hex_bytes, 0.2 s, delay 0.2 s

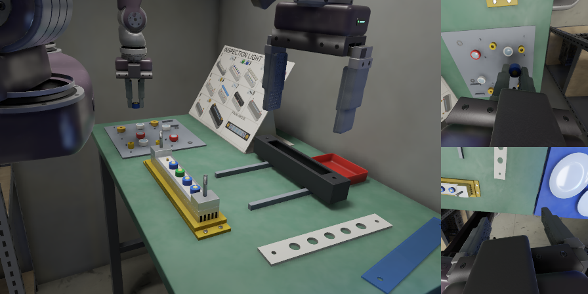R 112 117 407, 0 100 0, 69 1 -72, 94. L -227 268 928, -1 100 1, -97 -1 -24, 20. Base. Camera 405, 2 39 92, 100 -5 0

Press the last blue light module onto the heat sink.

7FD7FE7FE800800800000A3F74580080380975DFFF800800800
